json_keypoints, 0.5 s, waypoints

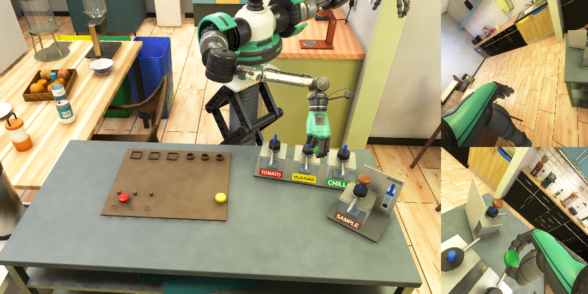R 567 -213 180, -1 0 -100, 75 -66 -1, 28, tips 14 24 124, 26 67 125, 7 67 125, -10 43 56, -22 42 51. L 381 399 465, 0 0 -100, -100 0 0, 96, tips 15 12 123, 21 -106 124, 4 -106 125, -13 -107 122, -28 -104 102. Base. Camera 1083 -1080 985, -59 49 -64, 65 76 -1
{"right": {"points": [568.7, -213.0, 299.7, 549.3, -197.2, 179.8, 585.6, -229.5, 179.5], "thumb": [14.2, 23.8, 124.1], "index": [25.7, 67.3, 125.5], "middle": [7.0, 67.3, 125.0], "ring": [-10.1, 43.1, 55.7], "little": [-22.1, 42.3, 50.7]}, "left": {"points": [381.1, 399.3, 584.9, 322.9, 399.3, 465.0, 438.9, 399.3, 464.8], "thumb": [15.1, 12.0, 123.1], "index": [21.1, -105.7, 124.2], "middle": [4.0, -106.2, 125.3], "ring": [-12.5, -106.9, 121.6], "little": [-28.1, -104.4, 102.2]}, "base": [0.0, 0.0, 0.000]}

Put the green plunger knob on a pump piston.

{"right": {"points": [603.8, -111.4, 319.1, 588.6, -101.6, 199.2, 616.5, -121.0, 198.9], "thumb": [21.1, 66.7, 104.1], "index": [21.0, 43.7, 116.5], "middle": [5.4, 46.2, 115.0], "ring": [-10.2, 43.3, 55.6], "little": [-21.4, 41.4, 51.5]}, "left": {"points": [381.1, 399.4, 584.4, 322.9, 399.3, 464.5, 438.9, 399.4, 464.3]}, "base": [-0.1, 0.0, 0.000]}
